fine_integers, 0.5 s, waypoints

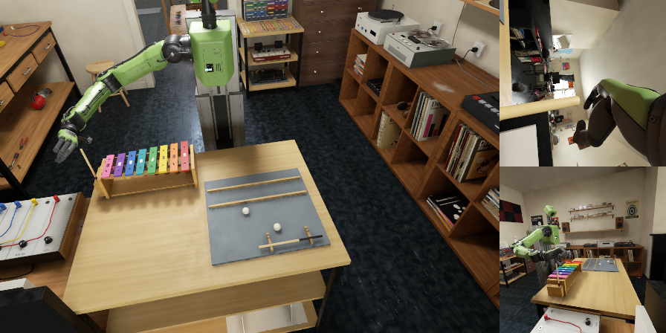R 590 -557 288, 87 -34 -36, 49 67 56, 14, tips 17 26 106, 17 68 108, 6 44 74, -10 40 66. Base. Camera 1441 84 981, -74 3 -68, 7 100 -3
58982,-55735,28764,9415,16962,1780,1449,1735,2634,10645,1743,6806,10759,600,4359,7411,-979,4037,6595,0,0,0

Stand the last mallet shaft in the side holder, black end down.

62827,-53532,29695,14689,15005,2321,1432,1687,2571,10647,1741,6808,10754,616,4377,7382,-977,4037,6541,-3,0,2
